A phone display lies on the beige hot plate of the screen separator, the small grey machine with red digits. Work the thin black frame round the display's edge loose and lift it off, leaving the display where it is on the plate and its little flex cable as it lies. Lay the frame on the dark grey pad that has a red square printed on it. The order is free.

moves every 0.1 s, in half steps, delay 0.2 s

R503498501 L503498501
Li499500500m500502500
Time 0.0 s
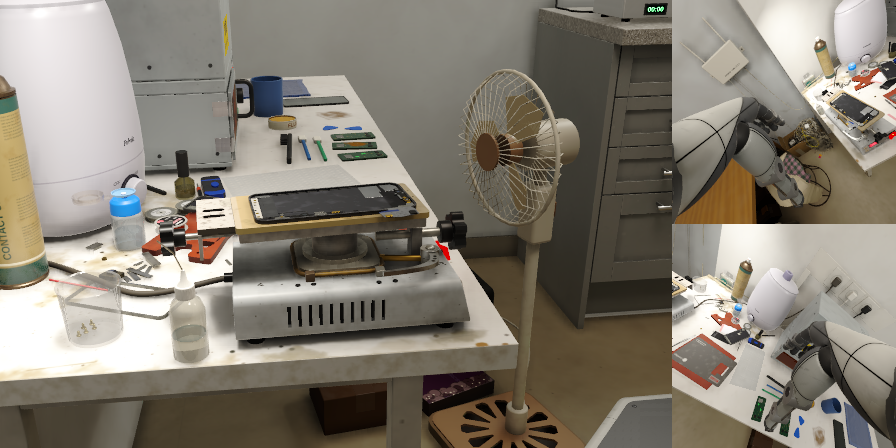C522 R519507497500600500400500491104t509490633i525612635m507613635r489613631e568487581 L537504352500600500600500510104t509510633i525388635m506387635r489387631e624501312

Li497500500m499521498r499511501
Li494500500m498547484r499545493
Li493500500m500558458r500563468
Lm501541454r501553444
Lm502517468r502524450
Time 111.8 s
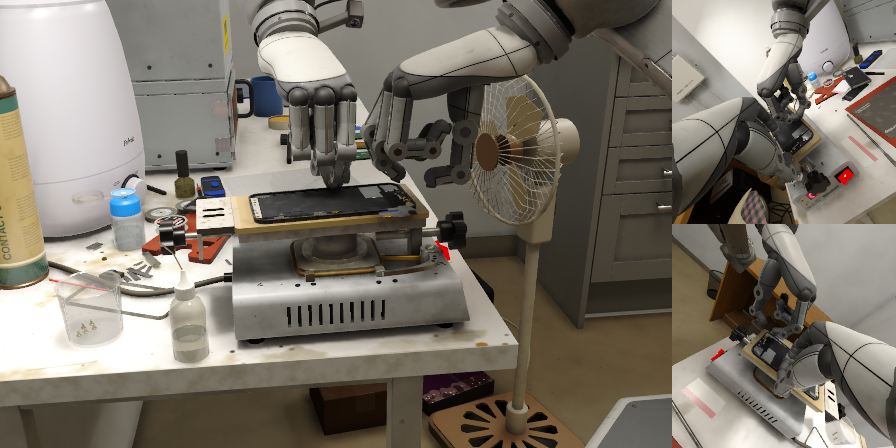C522 R500556405506599484528483406000t519546624i520558624m507548568r489546560e547510498 L518552395483598500598517501006t517465622i518433624m507453580r489456571e601554338

Rt505534477
Rt505534477
Rt505534477
Rt505534477
Rt505534477
Rt505534477
Rt505534477
Rt505534477 L500502500
Rt505534477 L502508499
Rt505534477 L502512499
Rt505534477 L502512499
Rt505534477 L503510501
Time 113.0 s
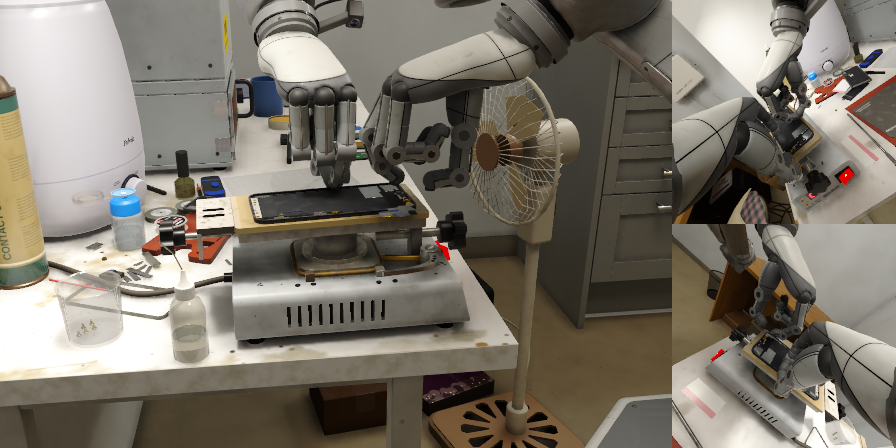C522 R500556405506599484528483406000t519546624i520558624m507548568r489546560e547510498 L518553394483599500598517501006t517465622i518433624m507453580r489456571e602554338

Rt505534477 L503508501
Rt505534477 L501506502
Rt505534477 L501504502
Rt505534477
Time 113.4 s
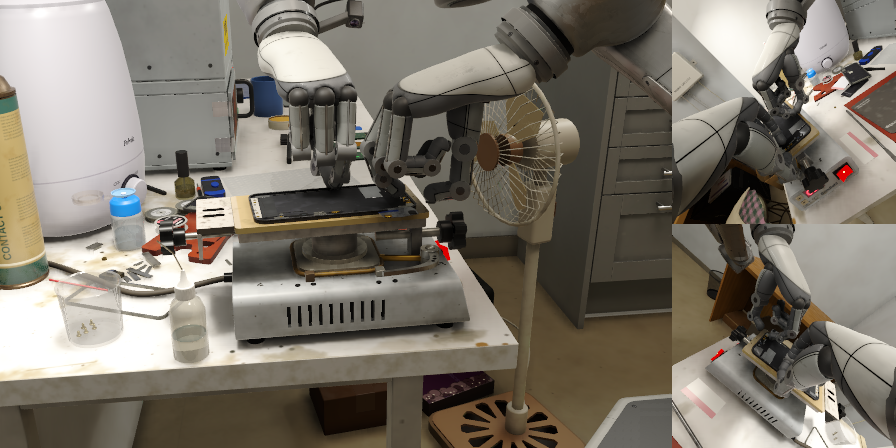C522 R500556405506599484528483406000t519546624i520558624m507548568r489546560e547510498 L518556394483598500598517501006t517465622i518433624m507453580r489456571e603556338

Rt505534477 L503500501
Rt505534477
Rt505534477
Rt505534477
Rt505534477 Lt500497500i500503500
Rt505534477 Lt501496500i501505500
Rt505534477 Lt501495500
Rt505534477 Lt501495500i501505500
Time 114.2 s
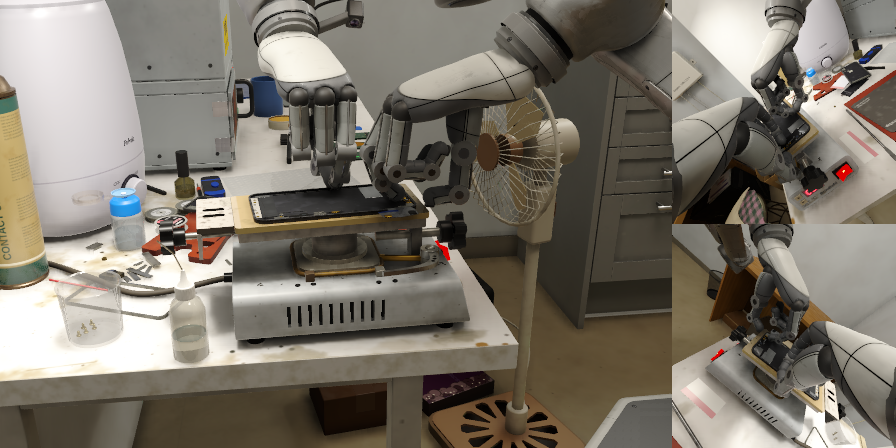C522 R500556405505599484528483406000t519546624i520558624m507548568r489546560e547510498 L518557394483598500598517501006t517465622i518433624m507453580r489456571e604556338

Rt505534477 Lt501496500i500505500
Rt505534477i508469473 Lt501495500i500505500
Rt505534477 L503502503t500496500i500505500
Rt505534477 Lt501496500i501505500
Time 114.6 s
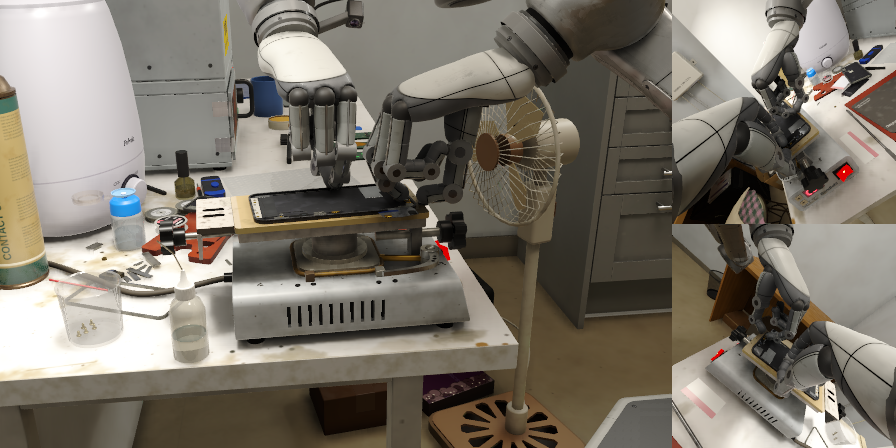C522 R500556405506599484528483406000t519546624i520558624m507548568r489546560e547510498 L518556394482598500598518501000t518459622i519438624m507453580r489456571e604556338

Rt505534477 Lt500499500i500501500
Rt505534477 L501504502t501492497i502508496m500500499r500500499
Rt505534477 Lt502481491i503517489m500500497r500500497
Rt505534477 Lt504471483i506526481
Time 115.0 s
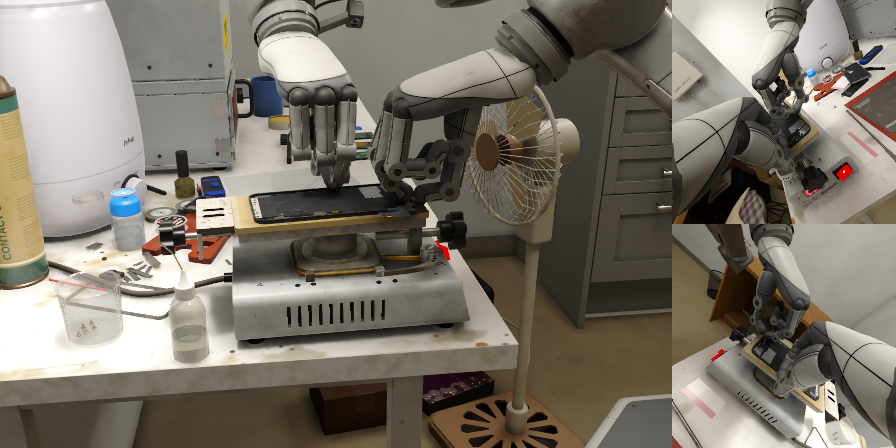C522 R500556405505599484528483406000t519546624i519558624m507548568r489546560e547510498 L518556394482598500598518501000t518456623i519441624m507453580r489456571e604556338

Rt505534477 Lt504469481i506527479m500500497r500500497
Rt505534477 Lt504468480i506528478m500500497r500500497
Rt505534477 Lt504468480m500500497r500500497
Rt505534477 Lt505468480m500500497r500499497
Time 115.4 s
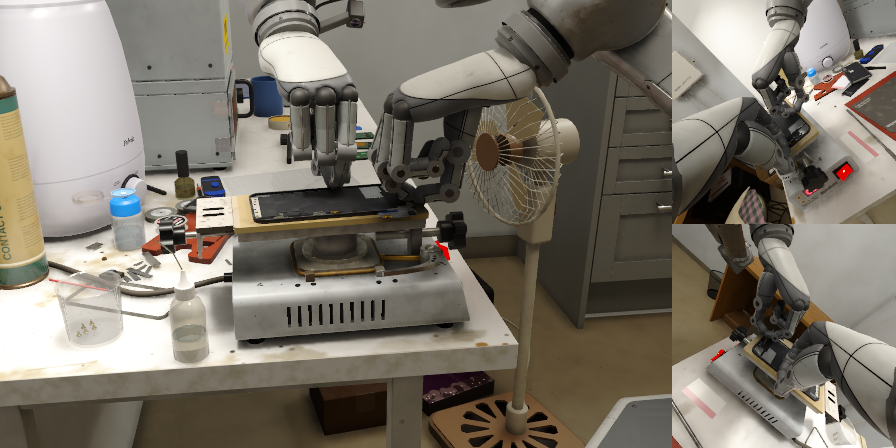C522 R500556405505599484528483406000t519546624i519558624m507548568r489546560e547510498 L518557394482598500598518501000t519456622i520443623m507453576r489456568e604556338

Rt505534477 Lt504468480m500500497r500499497
Rt505534477 Lt504468480m500500497r500499497
Rt505534477 Lt504468480m500500497r500499497
Rt505534477 Lt504468480m500500497r500499497
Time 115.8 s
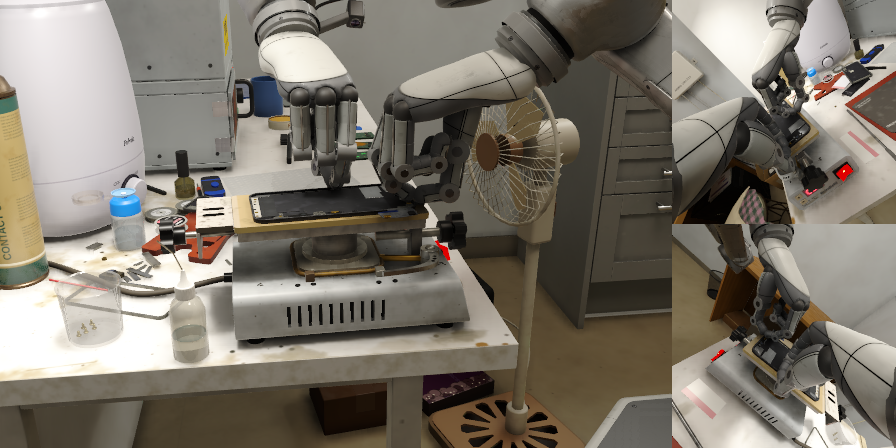C522 R500556405505599484528483406000t519546624i519558624m507548568r489546560e547510498 L518557394483598500598517502000t519456622i520443623m507452572r489455564e604556338

Rt505534477 Lt504468480m500499497r500499498
Rt505534477 Lt504468480r500499499
Rt505534477 Lt504468480
Rt505534477 Lt504468480
Rt505534477 Lt504468480
